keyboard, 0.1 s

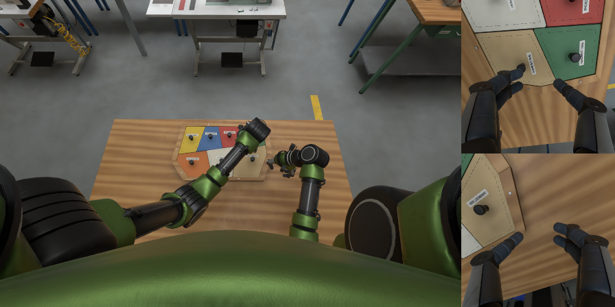R 220 804 274, 0 100 0, 91 0 -41, 48, tips 0 -33 146, 12 32 146, -12 32 147. L 115 795 409, 0 100 0, 31 0 95, 48, tips 0 33 145, 12 -32 147, -12 -32 147. Base. Head 0 66. Camera 1781, 0 91 41, 100 0 0

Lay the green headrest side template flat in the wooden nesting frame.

L> r1 s4 x1
